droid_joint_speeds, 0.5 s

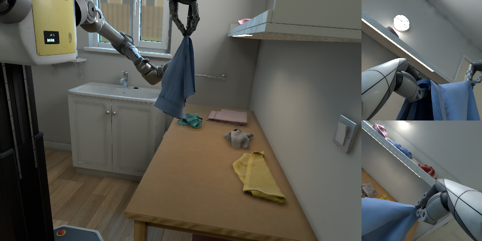R joints 115 47 -97 134 48 -73 113, 560 42 1378, 28 8 -96, 93 22 29, 0, tips 17 38 133, 24 51 135, 6 50 135, -11 51 132. L joints 8 72 -43 133 94 43 17, 534 240 1243, 50 -87 2, -71 -42 -56, 1, tips 16 -36 135, 25 -53 135, 4 -54 137, -11 -53 131. Torso joints 938. Base. Camera 652 -802 1363, -10 94 -33, 99 14 8

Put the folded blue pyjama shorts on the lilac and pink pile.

[-0.08, -0.17, -0.08, 0.00, -0.12, -0.17, 0.25, 1.00, 0.000, 0.000, 0.000, 0.000, 0.000, 0.000, 0.000, 0.000, 0.000, 0.000, 0.000, 0.000, 0.10, 0.30, -0.02, -0.03, 0.23, -0.24, 0.20, 1.00, 0.000, 0.000, 0.000, 0.000, 0.000, 0.000, 0.000, 0.000, 0.000, 0.000, 0.000, 0.000, -0.001, 0.000, 0.000, 0.000]
